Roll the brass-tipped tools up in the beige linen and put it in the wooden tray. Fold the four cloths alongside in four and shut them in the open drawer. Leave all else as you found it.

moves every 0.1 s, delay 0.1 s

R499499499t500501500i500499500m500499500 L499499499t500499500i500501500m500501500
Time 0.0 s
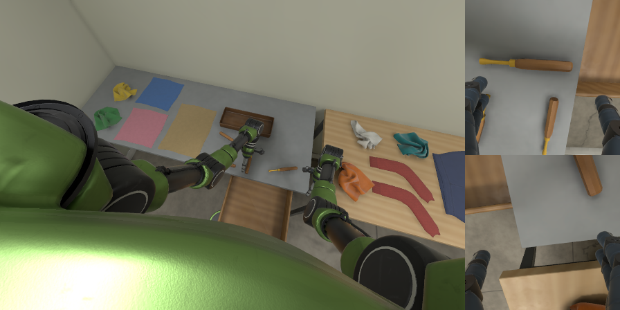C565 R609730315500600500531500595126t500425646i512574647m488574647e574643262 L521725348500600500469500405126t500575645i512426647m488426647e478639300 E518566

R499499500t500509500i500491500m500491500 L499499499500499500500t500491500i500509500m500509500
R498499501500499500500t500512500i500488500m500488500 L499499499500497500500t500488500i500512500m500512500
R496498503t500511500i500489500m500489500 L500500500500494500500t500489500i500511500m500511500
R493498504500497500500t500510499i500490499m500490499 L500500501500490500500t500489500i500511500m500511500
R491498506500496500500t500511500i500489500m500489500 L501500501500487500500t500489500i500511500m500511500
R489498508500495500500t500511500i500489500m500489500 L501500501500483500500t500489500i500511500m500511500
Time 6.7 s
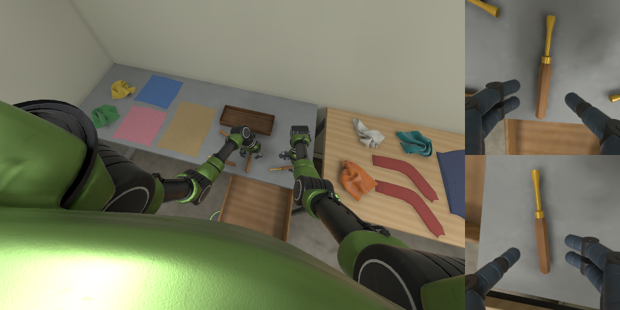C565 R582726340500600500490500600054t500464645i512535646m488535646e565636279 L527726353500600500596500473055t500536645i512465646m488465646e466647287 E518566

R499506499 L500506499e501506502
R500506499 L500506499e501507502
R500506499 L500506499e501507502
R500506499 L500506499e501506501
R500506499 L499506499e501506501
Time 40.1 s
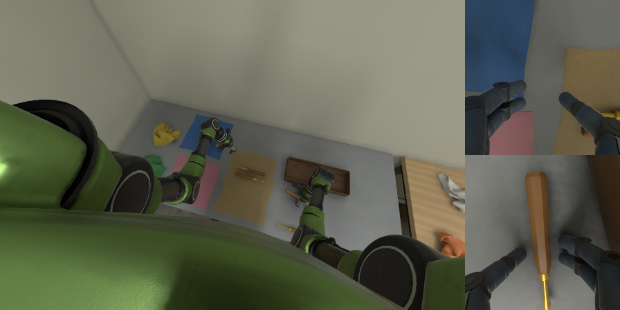C565 R595740294502600501557498582036t500473645i512526647m488526646e562650240 L491727362500600500595500469040t500529646i512472647m488473646e456648287 E518566

Rt500505500i500495500m500496500
Rt500505500i500495500m500495500
Rt500505500i500495500m500496500
Rt500505500i500495500m500496500
Rt500505500i500495500m500495500
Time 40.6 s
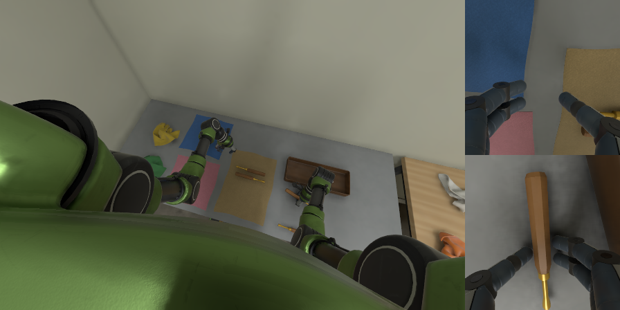C565 R595740294502600501557498582022t500480645i512519647m488520646e562650240 L491727362500600500595500469040t500529646i512472647m488473646e456648287 E518566

Rt500501500i500499500
Rm500498500
Rt500507497i500495498m500496498
Rt500513495i500490497m500492497
Rt500518492i500487495m500489495
Rt500516493i500487495
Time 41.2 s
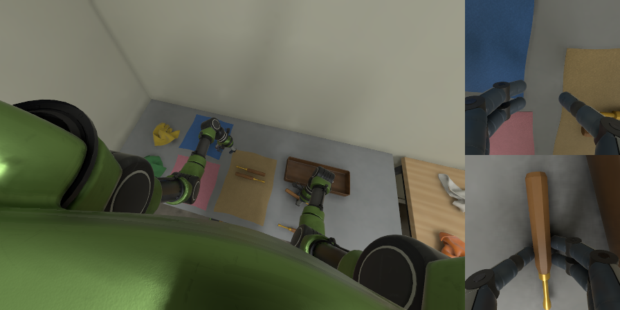C565 R595740294502600501557498582016t500484645i512517647m488516646e562650240 L491727362500600500595500469040t500529646i512472647m488473646e456648287 E518566

Rt500515494m500488496
hold
Rm500488496
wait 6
R499496499501500500500
R498491499502500499500
R496483500505500497500
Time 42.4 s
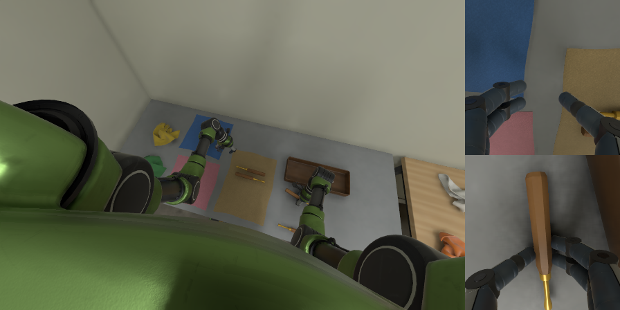C565 R595740294502600501557498582015t500484645i512517647m488517646e562650240 L491727362500600500595500469040t500529646i512472647m488473646e456648287 E518566

R493477501507500496500
R485476503508498496500
R477478508507496496500
R470484512505495497500
R466489516503495499500
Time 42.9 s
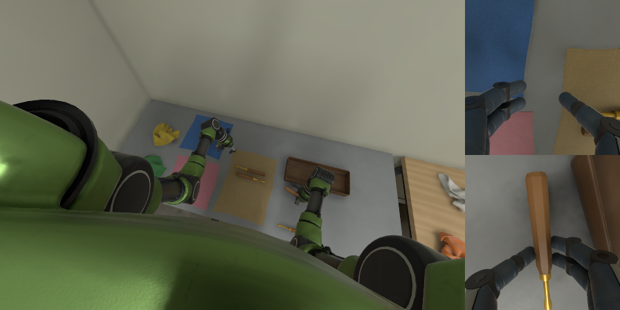C565 R591732296507599510555488582015t500484645i512517647m488517646e557651231 L491727362500600500595500469040t500529646i512472647m488473646e456648287 E518566

R464493518501496500500
R463495519501496500500
R462495519501496500500
R462496518501496500500
R462497518501496501500
